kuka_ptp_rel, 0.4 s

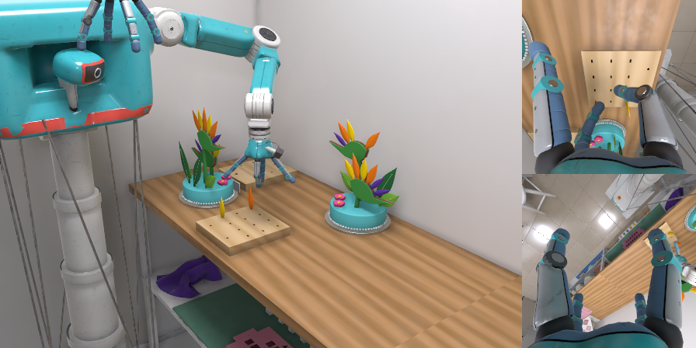R joints 105 18 -50 69 97 -115 -12, 419 21 604, 0 0 -100, 0 100 0, 126, tips 0 -73 123, 72 0 123, 0 72 123, -72 0 123. L joints 0 79 -33 122 -119 69 -3, 262 434 173, 1 0 -100, 72 -70 0, 24, tips 0 19 123, 91 0 113, 0 -19 123, -96 0 108. Torso joints 680. Base. Camera 1397 -325 738, -77 52 -37, 56 83 -1

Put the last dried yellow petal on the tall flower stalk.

L: PTP_REL {A1 -5.81, A2 -1.27, A3 -9.24, A4 7.20, A5 -15.59, A6 -4.37, A7 -14.80}
L: GRIP(23.9)
